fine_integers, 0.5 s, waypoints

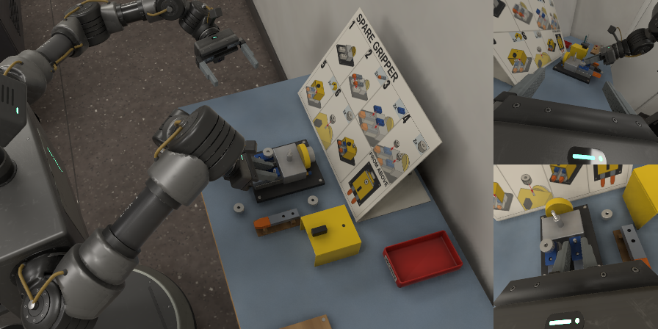R 572 -53 60, 74 -12 -66, -16 -99 0, 21. L 612 224 122, 10 -99 -12, -99 -10 5, 110. Base. Camera 263 -701 1190, 20 51 -84, 90 -43 -5
57166,-5344,5973,27979,-2278,12602,2053,61213,22356,12176,13959,-12080,11845,11000,0,0,0

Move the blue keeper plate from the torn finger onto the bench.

57077,-5794,10803,27997,-2270,12596,0,61237,22367,12155,13959,-12079,11844,11000,-7,1,3
